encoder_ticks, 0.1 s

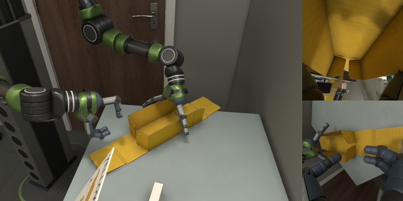R joints 9 -18 115 71 -63 94, 472 -125 959, 47 38 -79, -39 -72 -58, 44, tips 0 -31 130, 12 30 131, -12 29 130. L joints -6 13 76 37 -59 164, 564 49 865, -20 -42 -88, 93 -37 -3, 126, tips 0 103 126, 12 -102 129, -12 -101 130. Torso joints 719. Base. Camera 818 -578 1476, -35 72 -61, 90 43 -1
2149,1840,3356,2854,1334,3117,44,0,-31,130,12,30,131,-12,29,130,1977,2201,2913,2464,1373,3919,126,0,103,126,12,-102,129,-12,-101,130,719,0,0,2048

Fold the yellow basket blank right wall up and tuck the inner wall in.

2260,1838,3320,2893,1231,3047,44,0,-31,130,12,30,131,-12,29,130,1981,2202,2891,2486,1383,3902,126,0,106,123,12,-99,131,-12,-103,128,718,0,0,2048
